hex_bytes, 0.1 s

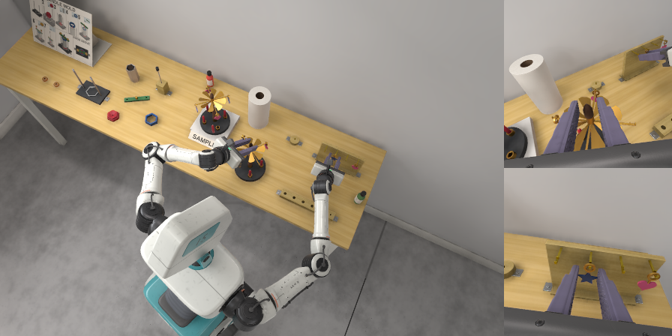R 396 1531 742, 37 53 76, 90 1 -44, 32. L 23 1410 741, 63 56 54, 65 1 -76, 32. Base. Camera 1642, 2 91 41, 100 -2 0

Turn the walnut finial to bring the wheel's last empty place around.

8007FC7D3800800800D3F7FE8008067687F4865C0A800800800
